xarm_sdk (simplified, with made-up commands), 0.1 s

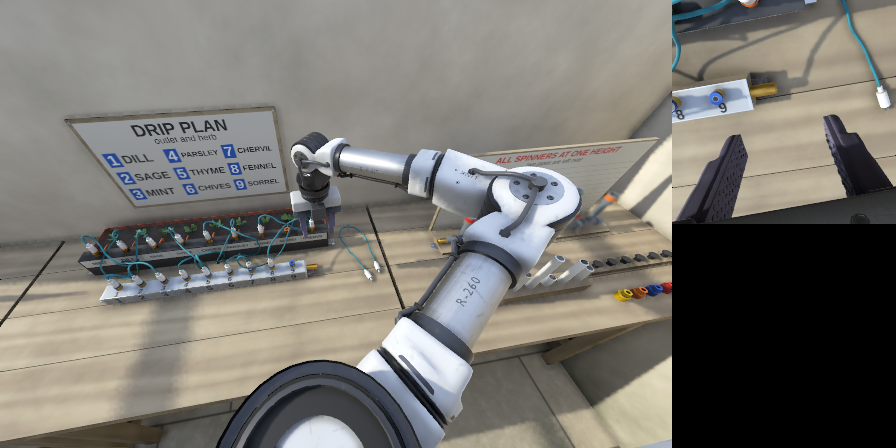R 689 -34 174, -4 0 -100, 6 -100 0, 58. Base. Head -9 46. Camera 249 -12 658, 68 -11 -72, -15 -99 0
arm.set_servo_cartesian([689.1, -33.6, 173.8, 179.9, 2.1, 3.6])
arm.set_gripper_position(447)
base.move(0.0, 0.0, 0.0)
head.move(-8.9, 46.4)

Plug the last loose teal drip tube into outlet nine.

arm.set_servo_cartesian([669.9, -89.4, 155.1, 180.1, 20.1, 5.1])
